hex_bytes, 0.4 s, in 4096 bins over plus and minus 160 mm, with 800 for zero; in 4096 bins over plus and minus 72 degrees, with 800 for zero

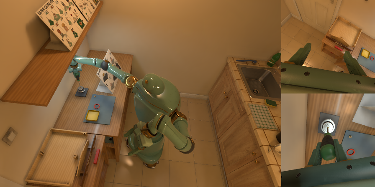R -522 1170 1147, -1 100 -1, 94 1 33, 29. L 1 779 323, -65 75 -17, -25 0 97, 85. Camera 2195, 6 77 64, 100 -7 0

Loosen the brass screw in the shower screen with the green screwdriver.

82080A7FF8047FC26CFFF8018018018008008003AC
